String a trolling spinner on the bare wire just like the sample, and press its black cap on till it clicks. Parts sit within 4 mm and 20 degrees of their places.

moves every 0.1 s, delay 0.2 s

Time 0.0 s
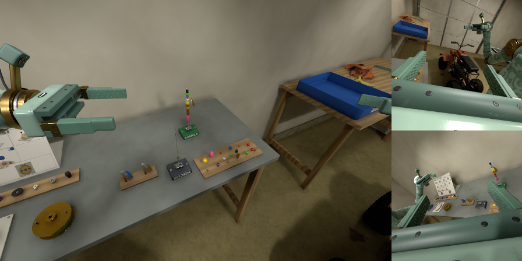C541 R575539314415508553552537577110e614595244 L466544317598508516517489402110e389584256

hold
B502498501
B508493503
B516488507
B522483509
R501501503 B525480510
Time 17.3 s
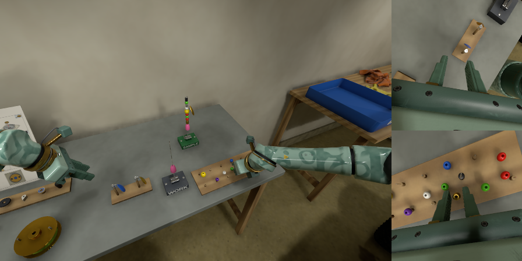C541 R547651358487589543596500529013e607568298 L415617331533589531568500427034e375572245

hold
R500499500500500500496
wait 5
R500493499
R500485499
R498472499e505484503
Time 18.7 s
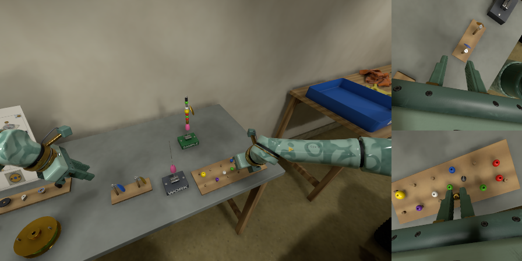C541 R545640357487589543596500529013e609562299 L415617331533589531568500427034e375572245

R462457493499493500500
R462457492500493500500
R462457492500493500500
R461457492500493500500
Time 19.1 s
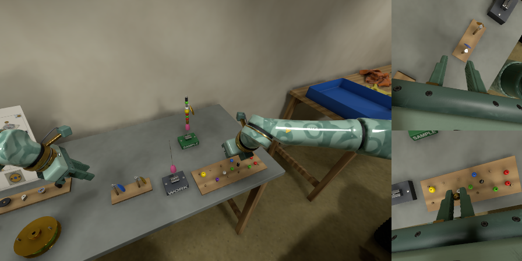C541 R531621355483590541593500537013e605555304 L415617331533589531568500427034e375572245

R460458492500493500500e473478518
R459460492500493500500
R457463492500493500500
R453468491500494500500
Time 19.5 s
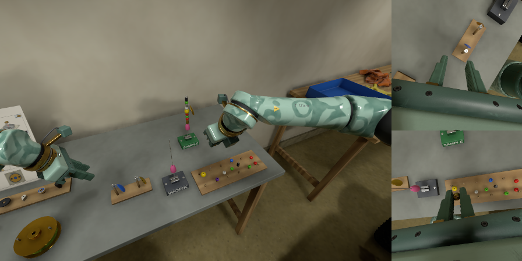C541 R513600352479589540588500548013e592545313 L415617331533589531568500427034e375572245

R450474490500496501500
R452485491500498501500
R456494491
R467499494
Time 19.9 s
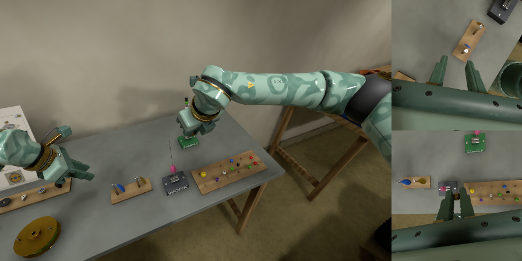C541 R495589349476590538584500554013e579540318 L415617331533589531568500427034e375572245

R480501496
R491501498
R498500499500499500500
hold
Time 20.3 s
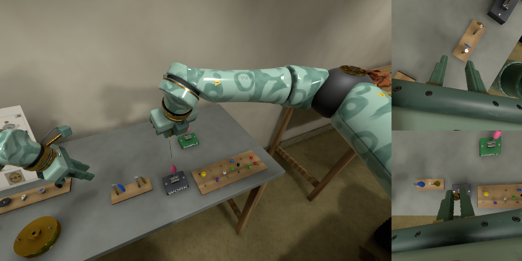C541 R481588347476589538584500554013e566539321 L415617331533589531568500427034e375572245

hold
hold
R501502499
R501504499
R501506500
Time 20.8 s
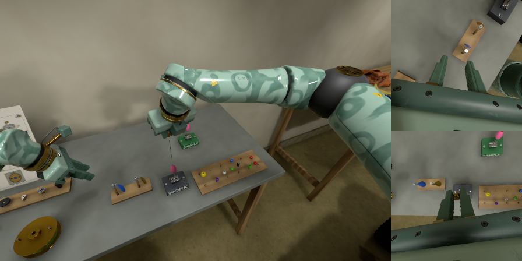C541 R480588346476590537584500555013e565539321 L415617331533589531568500427034e375572245

R500506500
R500506499
R500505499
R501505499
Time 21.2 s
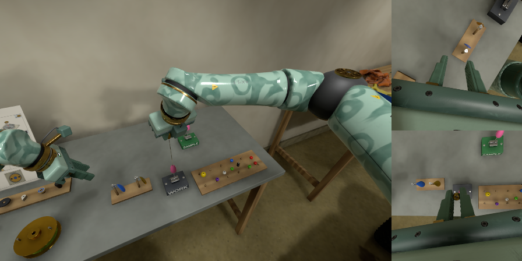C541 R480591347476590537584500555013e565541321 L415617331533589531568500427034e375572245

R501505500
hold
hold
hold
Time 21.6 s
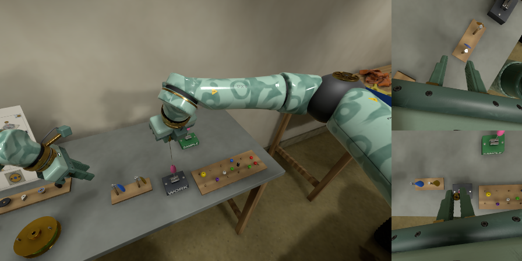C541 R480593346476590537584500555013e565542321 L415617331533589531568500427034e375572245

R500505499
R500513499
R500524500
R500532500
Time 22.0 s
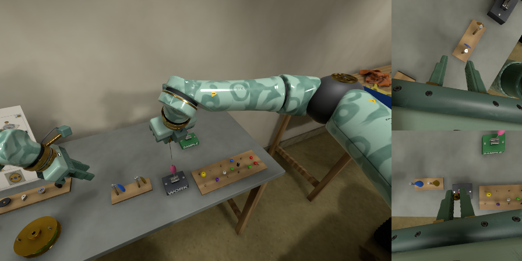C541 R480595346476590537584500555013e565543321 L415617331533589531568500427034e375572245

R500537500
R500538499
R500537499
R500536500
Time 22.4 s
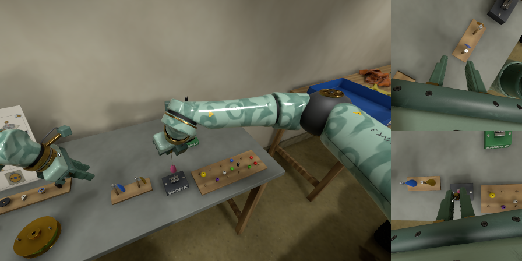C541 R480609347476590537584500555013e565550320 L415617331533589531568500427034e375572245

R500528500
R500517499500500501512
R500507499
hold
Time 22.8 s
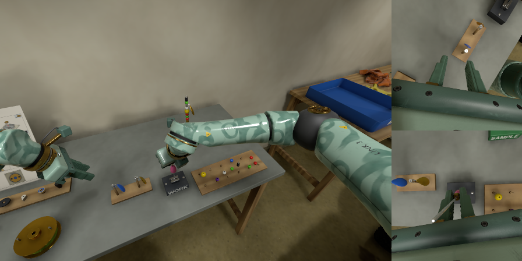C541 R480622346476590537584500555014e564559319 L415617331533589531568500427034e375572245

R501500500
hold
hold
R500499499
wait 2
R503499495
R509500489
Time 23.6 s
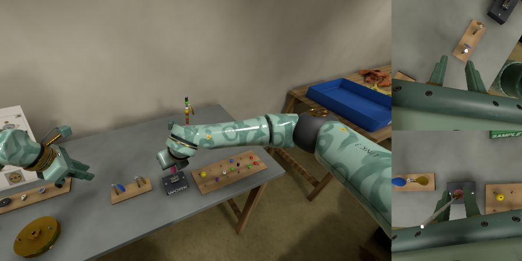C541 R480624346475589537584500555025e564561318 L415617331533589531568500427034e375572245

R520501481
R531502479501502500500
R542505491501507500500
R550508507500511500500
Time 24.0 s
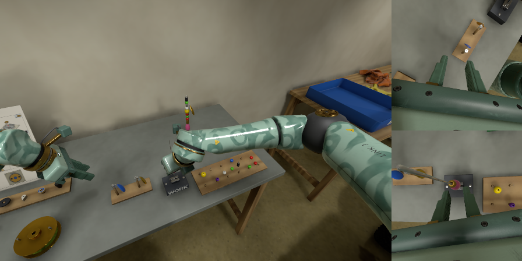C541 R488624340475589538584500554025e572561317 L415617331533589531568500427034e375572245

R552510520500513499500e537497490
R551510526500513499500
R549510528500512500500
R549510528500512500500
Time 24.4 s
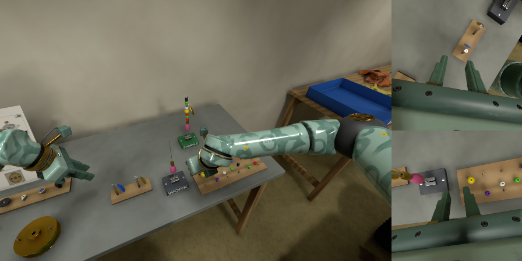C541 R506627344482589542591500541025e584561314 L415617331533589531568500427034e375572245

R551510529501512500500
R551509528501512500500
R550509528501513500500
R549510527500513500500
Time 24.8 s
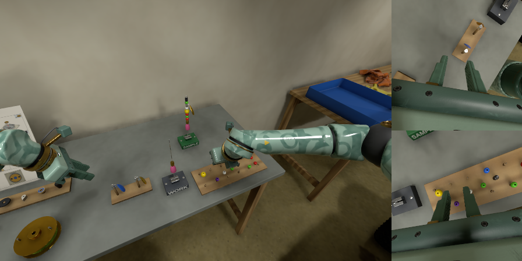C541 R528632356489589545597500524025e596561308 L415617331533589531568500427034e375572245

R550510528501512500500e514497491
R550510527501512500500
R545508525501511500500
R540507521500510500500
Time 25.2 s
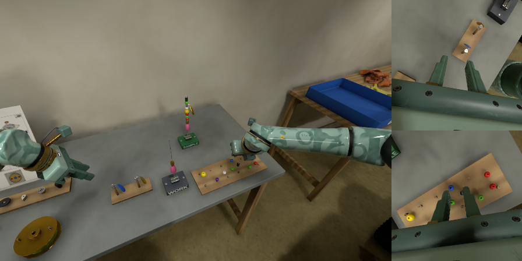C541 R551636369498588547600500504025e605560302 L415617331533589531568500427034e375572245

R528505516500507500500
R518503510501505500500
R508501504
hold
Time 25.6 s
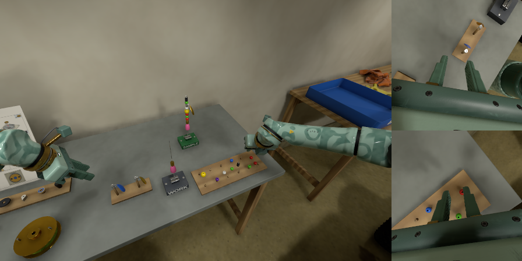C541 R564639376503588547600500493025e606561301 L415617331533589531568500427034e375572245

hold
R500504499
R500510500
R500518500
R500523499
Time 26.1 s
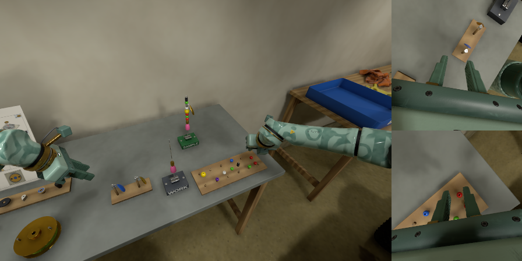C541 R565640376503588547600500492025e606562301 L415617331533589531568500427034e375572245

R500521499
R500516500
R500511500500500500500
R500508499
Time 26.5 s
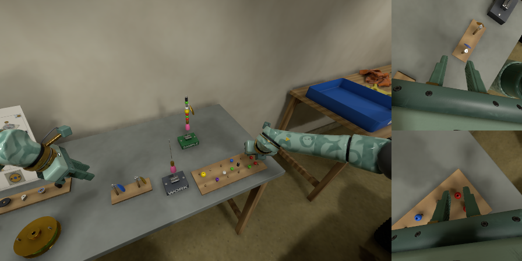C541 R565648376503588547600500492025e604566301 L415617331533589531568500427034e375572245

R500504500
hold
hold
R500499499500500500484
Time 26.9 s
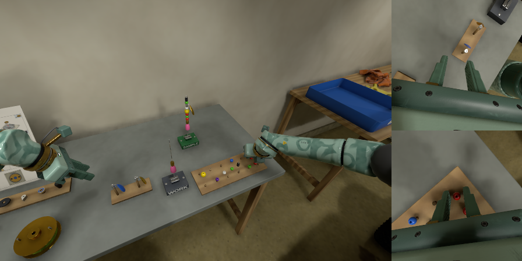C541 R565652377504588547600500492025e602568301 L415617331533589531568500427034e375572245

hold
hold
hold
R500500500
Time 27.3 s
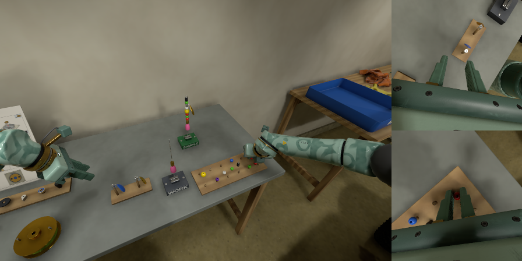C541 R565652377504588547600500492014e602568301 L415617331533589531568500427034e375572245

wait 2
R500494499
R500486499
R498473499
R494464497500499500500
R482460493500495500500e507479503
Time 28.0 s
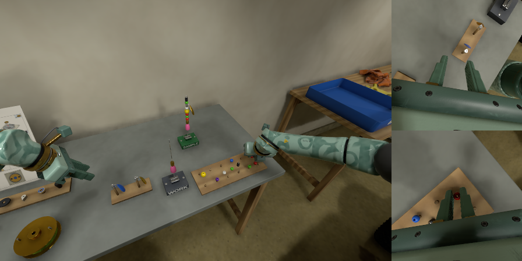C541 R565648376504588547600500492014e603567301 L415617331533589531568500427034e375572245

R470461489500491500500
R462462486500488499500
R459464485499488499500
R458466484499488500500
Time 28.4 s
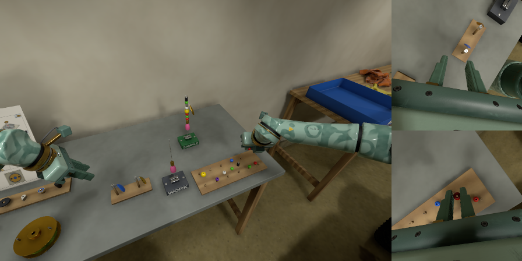C541 R554630372499588547600500503014e606557302 L415617331533589531568500427034e375572245

R458466484500488500500
R458466484500488500500
R458466484500488500500
R458466484500488501500
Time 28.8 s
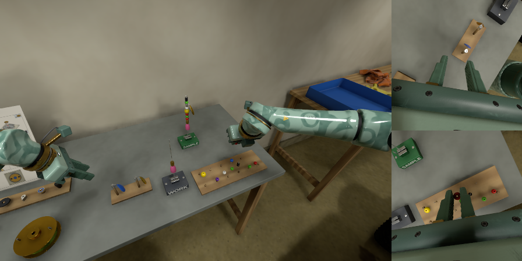C541 R538617367492588547598499518014e604554305 L415617331533589531568500427034e375572245

R459466485500488500500e482482513
R458466484499488500500
R458468484499488500500
R456469483500487500500
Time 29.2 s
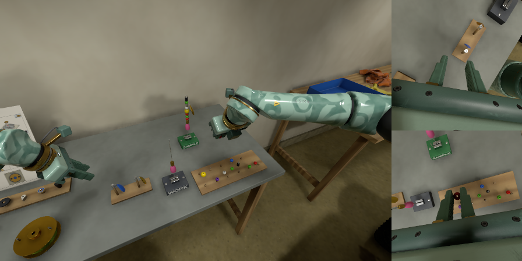C541 R520603361484588544594499535014e597547310 L415617331533589531568500427034e375572245

R455473482500487500500
R453477482500490501500
R452482482500494501500
R455491483
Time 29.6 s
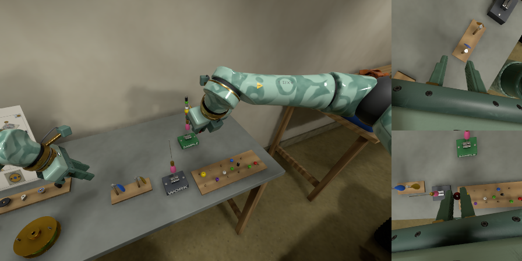C541 R499589353475588540585500553014e583540317 L415617331533589531568500427034e375572245

R461498485
R472502489500500500500
R483502493
R493501496
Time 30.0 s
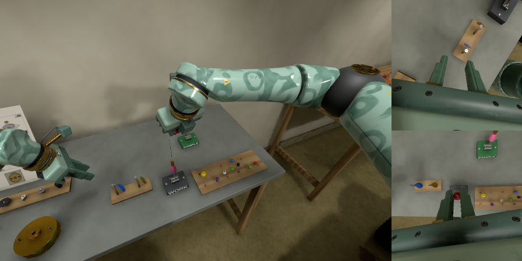C541 R483587347475588539584500554014e571538320 L415617331533589531568500427034e375572245

hold
hold
hold
hold
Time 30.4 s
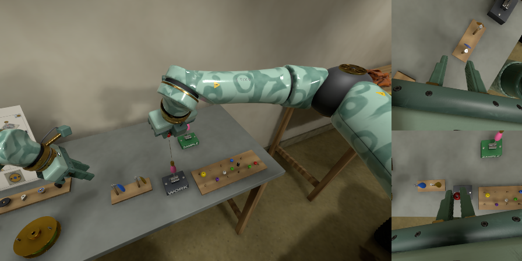C541 R480588346475588539584500554014e566538321 L415617331533589531568500427034e375572245

R500502500
R500504500
R500505499
R500505499
R500505500
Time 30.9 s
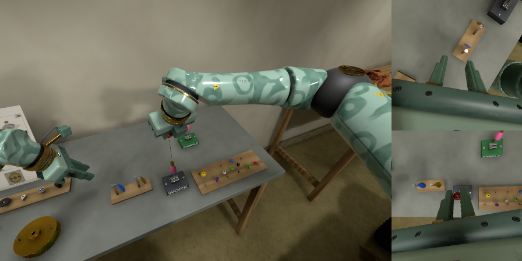C541 R480589346475588539584500554014e566539321 L415617331533589531568500427034e375572245

R500505500
R500506499
R501505499
R501503500
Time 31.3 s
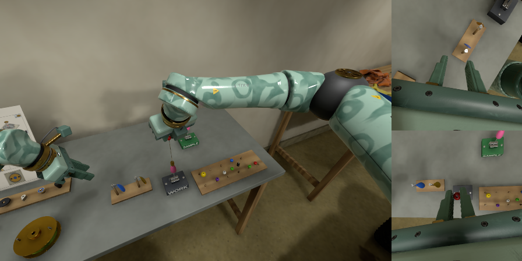C541 R480591346475588539584500554014e566540321 L415617331533589531568500427034e375572245

hold
hold
hold
R500504499
R500509499
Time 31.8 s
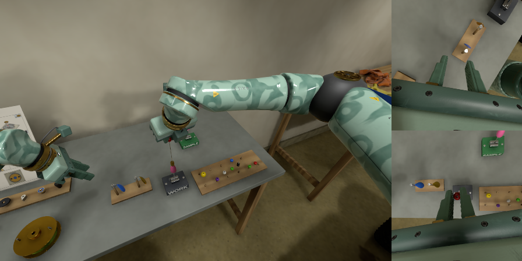C541 R480593346475588539584500554014e566541321 L415617331533589531568500427034e375572245

R500519500
R500526500
R500531500
R500532499
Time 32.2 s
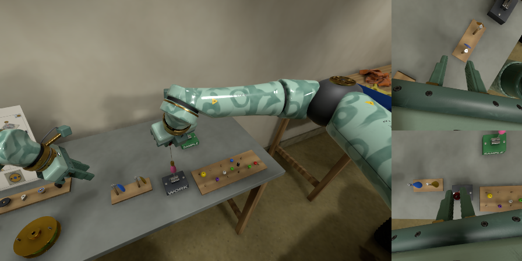C541 R480600346475588539584500554014e566546321 L415617331533589531568500427034e375572245

R500532499
R500530500
R500522500
R500514499500500500513
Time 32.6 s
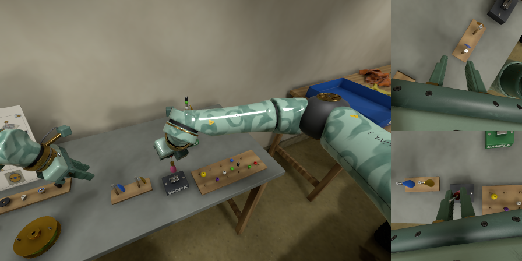C541 R480612346475588539584500555014e565552320 L415617331533589531568500427034e375572245

R501506499
hold
hold
R500499500
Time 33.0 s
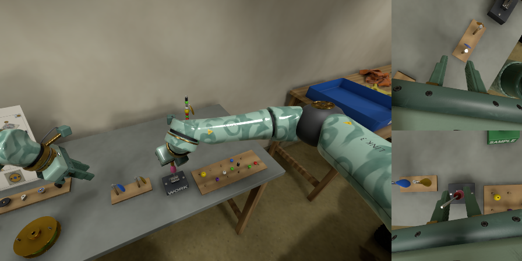C541 R480618346475588539584500555027e565556319 L415617331533589531568500427034e375572245

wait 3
R503499495
R508500490
R517501482
R525502478500501500497
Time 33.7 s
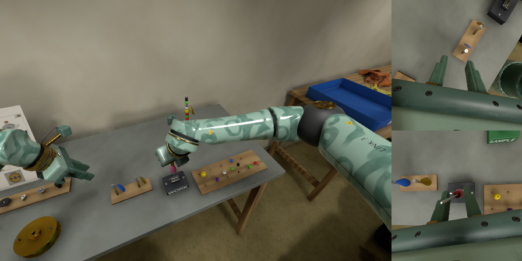C541 R481618345475588539584500555027e565556319 L415617331533589531568500427034e375572245

R536505485500503500500
R546510496500505500500e539499491
R549512508499506500500
R549513516499507500500
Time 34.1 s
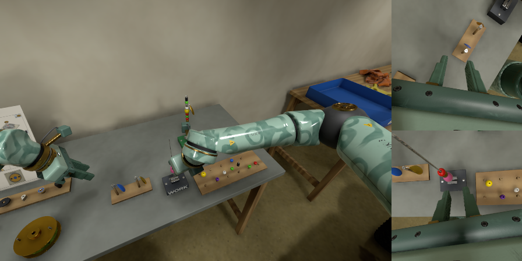C541 R493619338476588540585500552024e575557318 L415617331533589531568500427034e375572245

R548513519499507500500
R548513520500507499500
R548513520500507499500
R548513520500507500500
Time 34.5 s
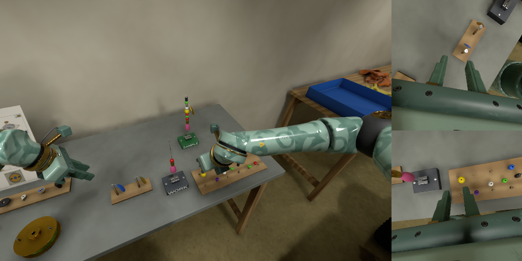C541 R514625345479589542590501544024e592557311 L415617331533589531568500427034e375572245

R547513520500507500500
R547512520500507500500e522497484
R548513520500507500500e520496485
R547512519500507500500
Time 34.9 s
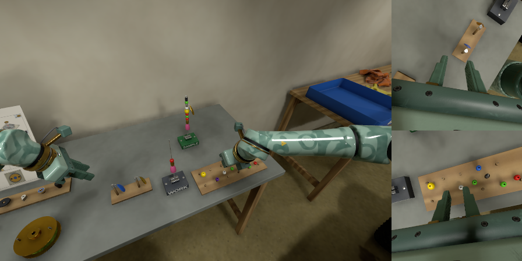C541 R536631354485589543594500533024e607558302 L415617331533589531568500427034e375572245

R543511517500506499500
R536509515500505499500
R526507511500504500500
R516504507
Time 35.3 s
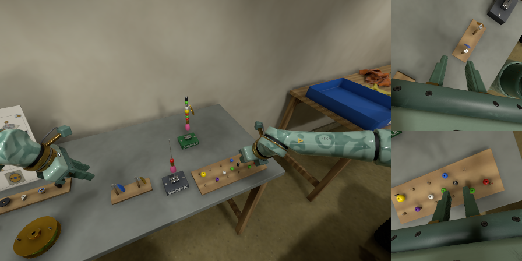C541 R553636361489589544597500525024e612557298 L415617331533589531568500427034e375572245

R508502503500501500500
R502500500
hold
hold
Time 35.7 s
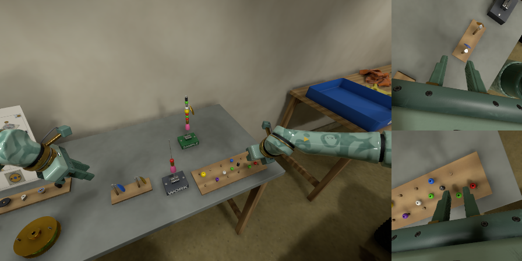C541 R559638363490589544597500523024e614557296 L415617331533589531568500427034e375572245

R500504500
R500510500
R499518499
R499523499
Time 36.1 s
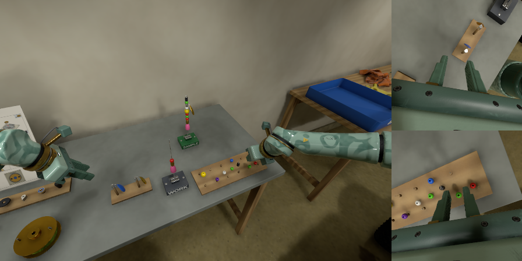C541 R559639363490589544597500522024e613558296 L415617331533589531568500427034e375572245

R499521499
R500515499
R500511500
R500509500
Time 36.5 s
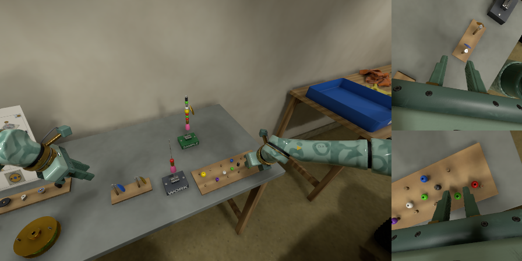C541 R559647363490589544597500523024e611562297 L415617331533589531568500427034e375572245

hold
R500501499
hold
R500500499500500500485
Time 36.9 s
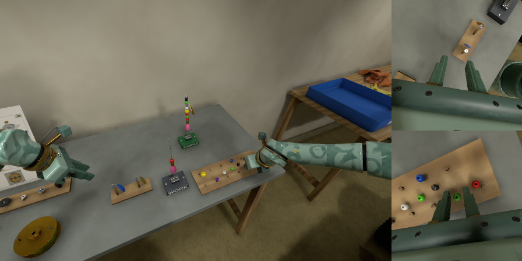C541 R559650363490589544597500523024e610564297 L415617331533589531568500427034e375572245

hold
hold
hold
R500499500
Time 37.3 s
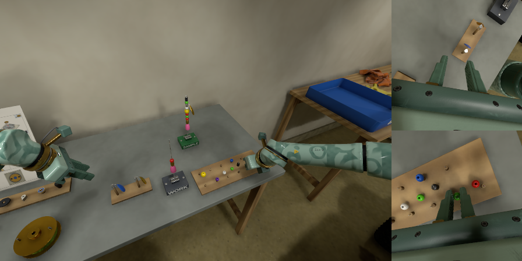C541 R559650363490589544597500523014e610564297 L415617331533589531568500427034e375572245

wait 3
R500494500e501494501
R500486500e503490501
R497472499
R493462497
R480457495500497500500
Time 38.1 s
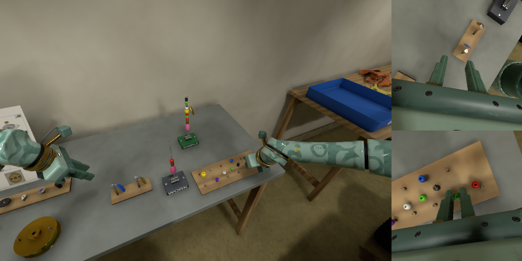C541 R559648363490589544597500523014e610562297 L415617331533589531568500427034e375572245

R468459492500494500500
R461461491500493500500
R459462491500493500500
R458463490500492500500e483486517
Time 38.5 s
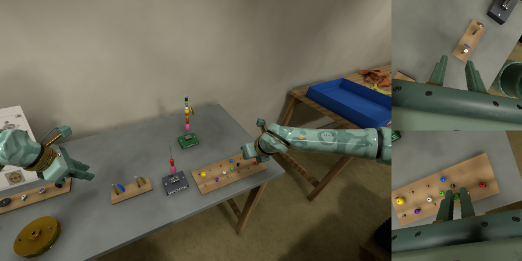C541 R551631361488589544596500526014e612556298 L415617331533589531568500427034e375572245

R458463490499492500500e481483518
R458463490499493500500
R458463490500493500500
R457463490500493500500
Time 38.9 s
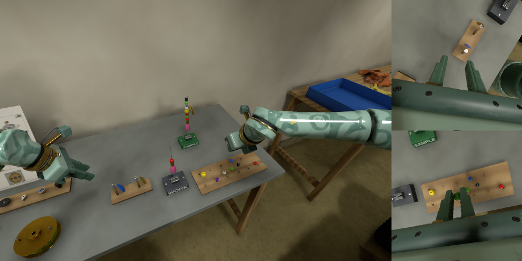C541 R531614357483589542593500538014e604548306 L415617331533589531568500427034e375572245

R457464489500493500500
R456466489500492500500
R454469489500492500500
R451473489500494500500
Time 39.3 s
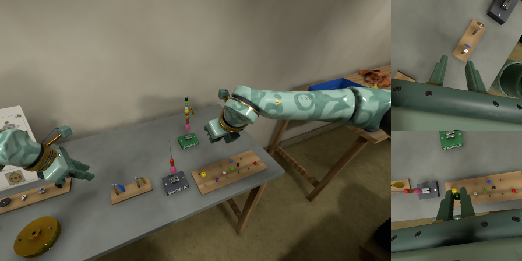C541 R513598353479589540588500547014e592542313 L415617331533589531568500427034e375572245

R450480489500496500500
R452489489
R458496490
R469500492
